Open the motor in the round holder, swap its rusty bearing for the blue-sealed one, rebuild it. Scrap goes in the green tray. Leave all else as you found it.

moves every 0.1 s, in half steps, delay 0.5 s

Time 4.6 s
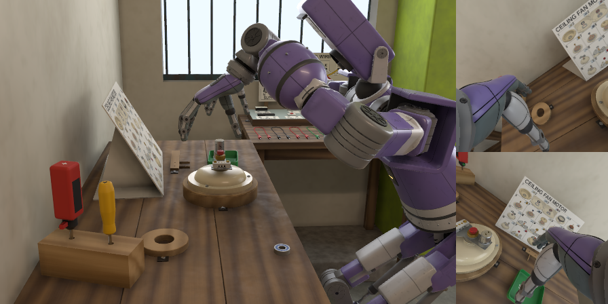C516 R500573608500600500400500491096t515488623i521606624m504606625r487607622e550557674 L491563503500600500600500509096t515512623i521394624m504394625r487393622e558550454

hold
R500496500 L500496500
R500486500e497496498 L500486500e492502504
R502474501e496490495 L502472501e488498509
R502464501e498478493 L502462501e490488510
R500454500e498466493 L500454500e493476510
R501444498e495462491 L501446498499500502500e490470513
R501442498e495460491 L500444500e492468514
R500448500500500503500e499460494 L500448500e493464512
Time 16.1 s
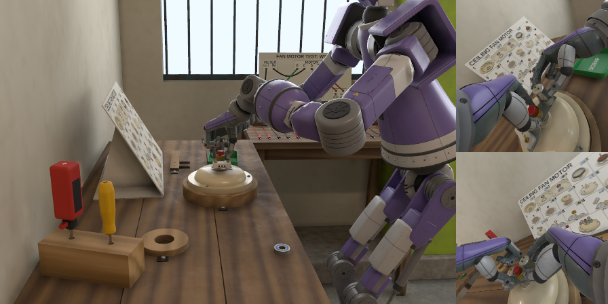C516 R493590578498537407400500502023t515525625i524564626m506563625r490540566e570575677 L494594565495600502591505459013t515476624i515438626m506457574r490460566e559555490

Rt501516496i499491497m500494497 Lm500500497r500500497
Rr500500497
Ri498490497r500500497 Lm500500497r500499497
hold
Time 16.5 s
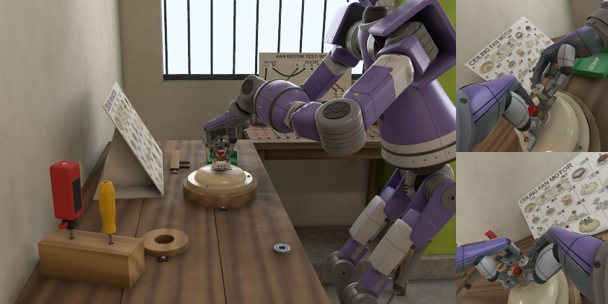C516 R494590578498537407400500502021t515526624i524562626m506561625r490540565e570575677 L494594565495600502591505459012t515475624i515439626m506456570r490460562e559555490

Rr500500497 Lm500500497r500499498
hold
Rr500501497 Lt502473491i504524490m500499498r500499499
Lt504461483i507535481
Lt505459481i506538478
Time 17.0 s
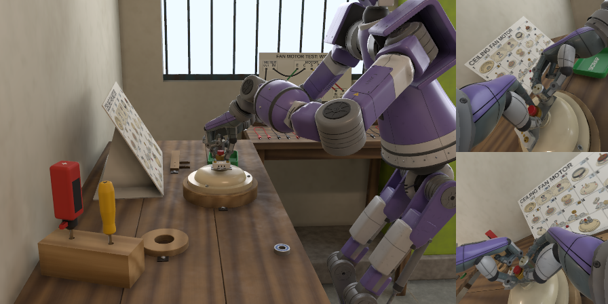C516 R494590578498537407400500502020t515526624i524562626m506561625r490540561e570575677 L494594565495600502591505459012t515475624i515439626m507456566r490459558e559555490

Rt502515496m500495498r500501498 Lt508459481i500539477r500499499
L500498500500492500500t512459481m500500499
L498498499500476500500i507538478
Rt501513497i499491498m500496499r500501499 L498498499500464500500t514459481
Rt501510498i499492498m499497499 L498498499500460500500e490512523
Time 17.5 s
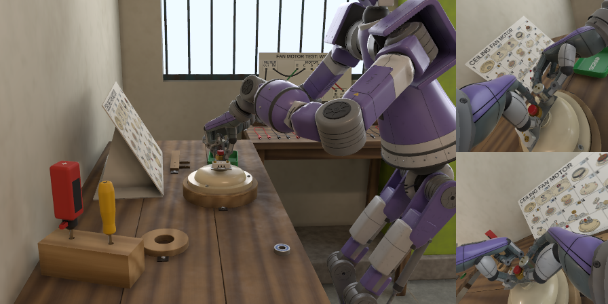C516 R494590578498537407400500502020t515526624i524562626m506561624r490541558e570575677 L494594565495600502591505459010t510472624i519439626m507455564r490458557e559555490

L501498498499462502500
L500500500499462502500
Rm500497499 L500500500500462500500
L502500501500462500500
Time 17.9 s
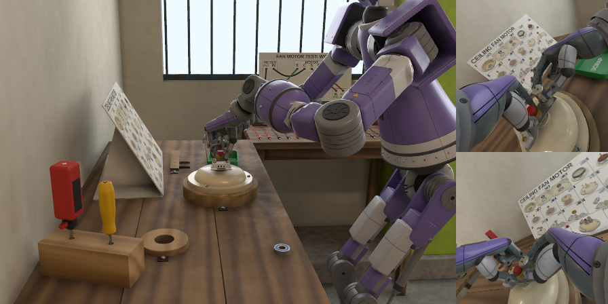C516 R494590578498537407400500502020t515526624i524562626m507561624r490542556e570575677 L494594565495600502595505469010t510473624i517439625m507455563r490457556e558557492

L502500501500462500500
L502500501498460499500
L500500503498470499500
L500500503499486502500
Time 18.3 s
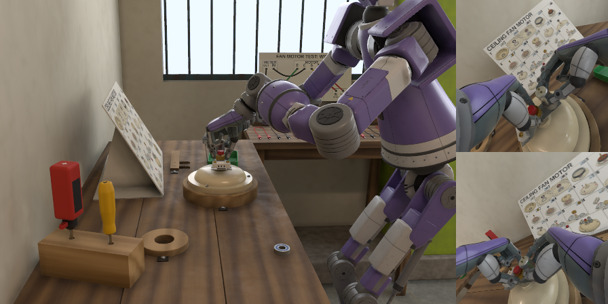C516 R494590578498537407400500502020t515526624i524562626m506561625r490543555e570575677 L494594565495600500600505499011t516473624i515439625m507455563r490457556e556560498

hold
L502500501500500500500
L499500502e496492499
Rt501513497
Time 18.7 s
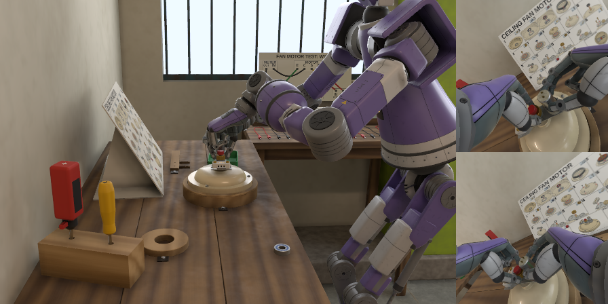C516 R494590578498537407400500502020t515526624i524562626m506561625r490543555e570575677 L494594564495600499597505524011t517473624i515439625m507455563r490457556e554563505

Ri498491497m500496499
hold
Rt502514497 Lt503477493i504521492
Rt502516496i499490497m500496498 Lt500501500i500501500
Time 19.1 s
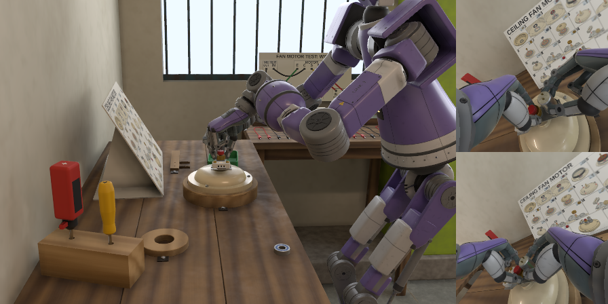C516 R494590578498537407400500502020t515526624i524562626m506561625r490543555e570575677 L494594564495600499596505527011t517473624i515439625m507455563r490457556e554563505

Li500499500
Rt502515496 Lt500501500i499499500
Ri498490497 Lt501501499i500499499
Lt501502499i500498499
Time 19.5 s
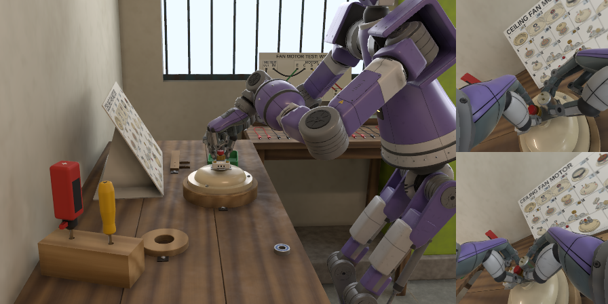C516 R494590578498537407400500502020t515526624i524562626m506561625r490543555e570575677 L494594564495600499596505527011t517473624i515439625m507455563r490457556e553563505

Lt500506499i499491499m500501504r500502504
Lt499506500i499489500r500501505
Lt499503500i500492500m500500506r500501505
Li500497500m500500506r500501505
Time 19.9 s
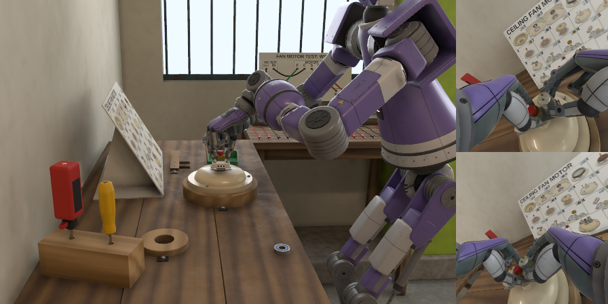C516 R494590578498537407400500502020t515526624i525562626m506561625r490543555e570575677 L494594565495600499596505527016t516476624i515436626m507455563r490457556e553563505

L501498498500506500500t499499500m500500506r500501505
L503498500500518500500m500500505r500501504
Rt501513497i498491497m500497500 L503498500500526500500
Rt501511498i498492498m500498500 L502498501500528500500
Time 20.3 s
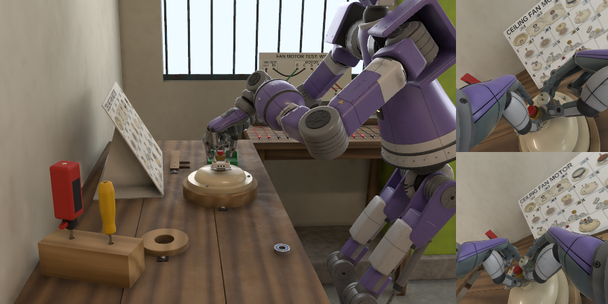C516 R494590578498537407400500502020t515526624i524562626m506561625r490543555e570575677 L494594565495600499596505527025t516481624i515426625m507456567r490458560e553563505

L511496511500522500500
Ri499492497 L533498533
L533502526
L512502491i500501500
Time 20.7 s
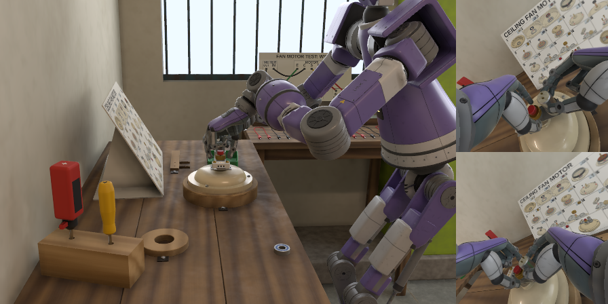C516 R494590578498537407400500502020t515526624i524562626m506561625r490543555e570575677 L495594565495600499599505516025t515481624i515426625m507456573r490459565e555562502

L499500459
L508500443i500503500e525486451
L492502451t500499501e517484462
L444502472i500508500e490484493
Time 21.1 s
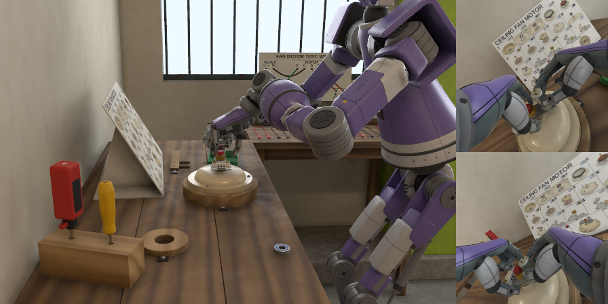C516 R494590578498537407400500502020t515526625i524562626m506561625r490543555e570575677 L499593569495600500600505506025t515481624i515425625m507456574r490459566e555562502

Rt502513497i498491498m500497499 L427500499
Rt502511497i498492498m500498499 L467500530i499500500
L496498548i500499500
Rt501512497i499491497 L491498554
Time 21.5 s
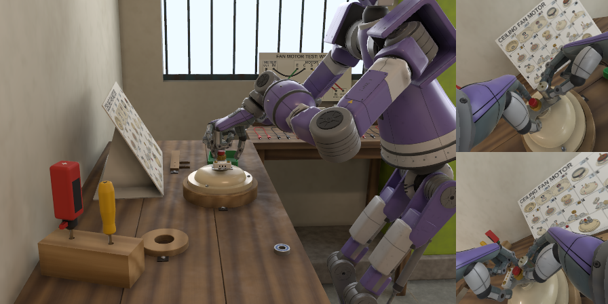C516 R494590578498537407400500502020t515526625i524562625m506561625r490543555e570575677 L499594560495600499600505506025t515480624i515425625m507456574r490459566e559560495

R501502496500500500500t501513497i499490497m499496499 L509498547t509496500i500499500
R501502496t501514496i498489496m499495498 L557500531t511491500
Rt501512497i498491497m500497499 L571502499t505493499e523510477
Rt501510497m500498499 L534500468t500499500
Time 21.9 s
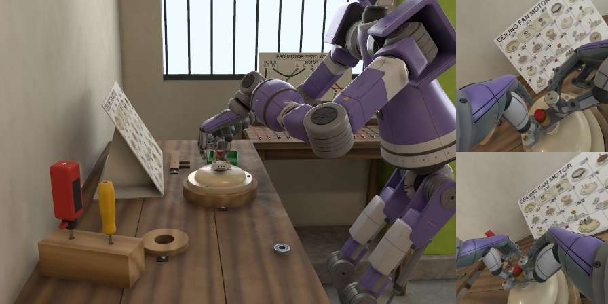C516 R493590578498537407400500502019t516527624i524562626m507561625r490543555e570575677 L491594565495600499600505506028t507485624i515427626m507456574r490459566e554560500

Ri499492498m500499500 L504500452
Rt502510498 L508502443t498501500
L494502452i499506499
Rm500498499 L444500472i499508499
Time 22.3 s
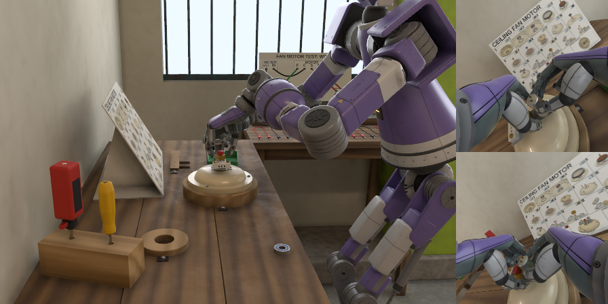C516 R494590578498537407400500502018t515527624i524562626m506560625r490543555e570575677 L498594570495600500600505506023t517479624i515427626m507456574r490459566e555562502

Rt502512497i498490497m500497499 L427500499i500503500
Rt501509498i498491497m500498499 L462500529
L496500548i501499500e476502534
Rt501511497m500498499 L493498555i500499500
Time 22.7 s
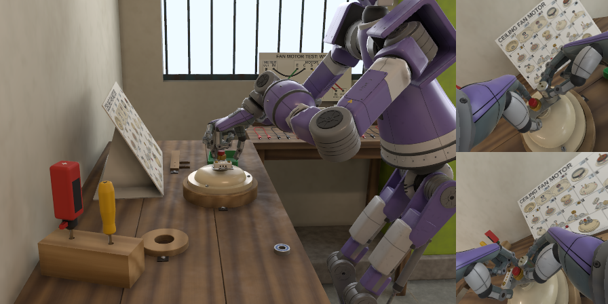C516 R494590578498538407400500502019t515527624i524562626m506561625r490543555e570575677 L498594560495600500600505506024t515479624i515426625m507456574r490459566e559561495

Rt501512497i499490497m500497499 L509498547t509497501
Rt502514496i499489496m500496499 L554500532t511491500
Rt502512497i499491497m500497499 L570502498t505494500
Rt501510497m500498499 L536500470t500499500
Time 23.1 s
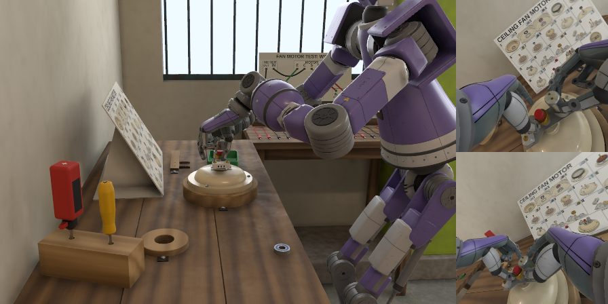C516 R493590578498538407400500503019t515527624i524562626m506560625r490543555e570575677 L491594564496600499600505506026t508482624i515427626m507456574r490459566e554560500

Rt501509498m500499500 L507500452
L507502445t498501500
Ri498492498 L492502451i499506499e517484462
Rt502511497 L444500472i500508499e490480493
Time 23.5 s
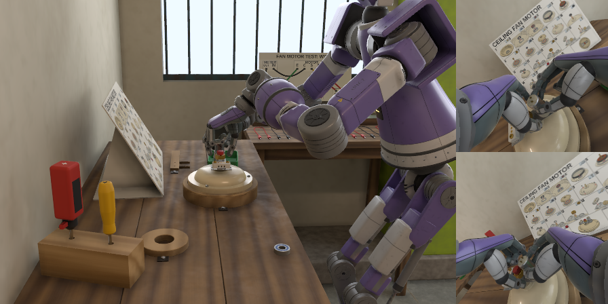C516 R493590578498537407400500502018t515527624i525562626m506560625r490543555e570575677 L498594570495600500600505506023t517479624i515426625m507456574r490459566e554562503

Rt502512497i498491497m500498499 L429500501e471486521
Rt502510498 L464500530i500501500
Ri499492497 L496500548i500499500
Rt501511497i499491497 L493498555
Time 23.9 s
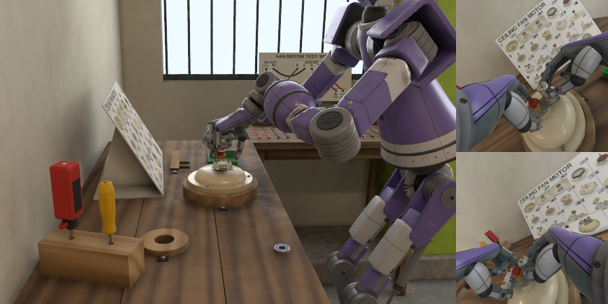C516 R494590578498538407400500502019t515527624i524562626m506560625r490543555e570575677 L498594560495600500600505506024t516480625i515426625m507456574r490459566e559561495

Rt501513497 L509500547t508496500
Rt501514496i498490497m500496499 L555500527t509491500
Rt502511497i498491497m500497499 L571500499
Rt502510498m500498500 L536500470t500499500e522498464
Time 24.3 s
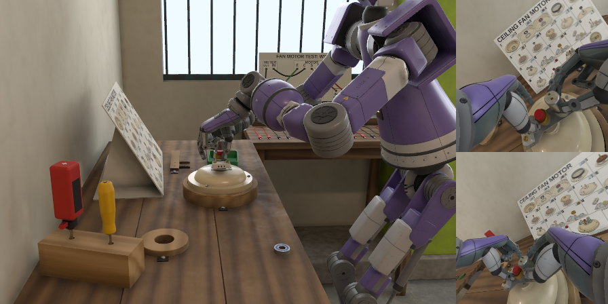C516 R493590578498538407400500503019t516527624i524562626m506560625r490543555e570575677 L490594564495600499600505506027t508483624i515428625m507456574r490459566e554559500

Rt501509498i498492497 L505502454
L506502444t498501500
Ri499492498m500499499 L492504448i498505500
L445500470i498508500
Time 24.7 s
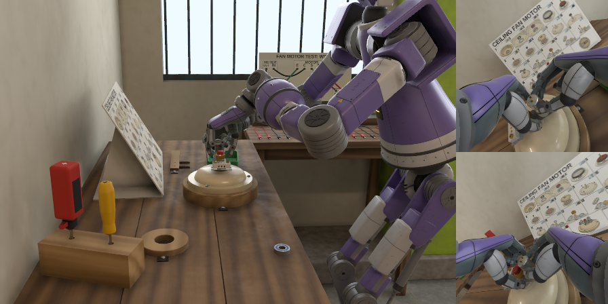C516 R494590578498537407400500502018t515528624i524562626m506560625r490543555e570575677 L499593569494600500600506506023t517479624i515426625m507456574r490459566e555563503

L429498501i500504500
Rt502511497m500498499 L464500530i500501500
Rt502510498m500499500 L495500546i501499500e478502536
Rt501511497m500498499 L493500555t504498500i500499500e473502542
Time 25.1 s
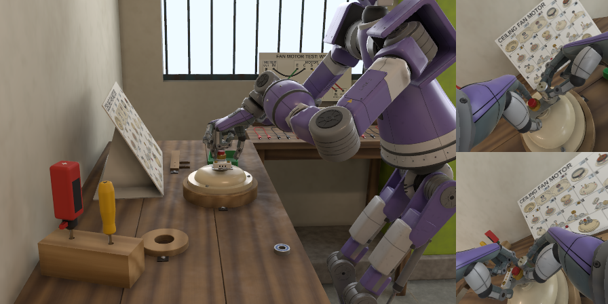C516 R493590578498537407400500502018t515527624i524561625m506560625r490543555e570575677 L499594560495600499600505506025t515480624i515424625m507456574r490459566e559560495

Rt501512497i498491497 L509500547t508496500
Rt501513497i498490497m499496499 L555500530t510490500
Rt502511497i498491497m499497499 L571500499t504494500
Rt502509498m500499500 L536500470t500499500
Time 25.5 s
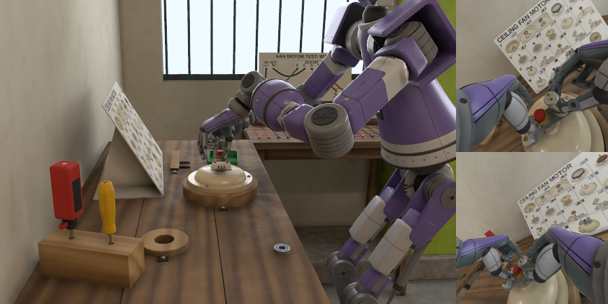C516 R493590578498537407400500503018t516528624i524561626m506560625r490543555e570575677 L491593565495600499600505506029t508485624i515427626m507456574r490459566e554560500

Rt502511497m500498499 L507500452t498501500
Rt502509498m500499500 L507502445
Ri499492497 L492502451i499506499e518484463
L445502473i499508499e489480494
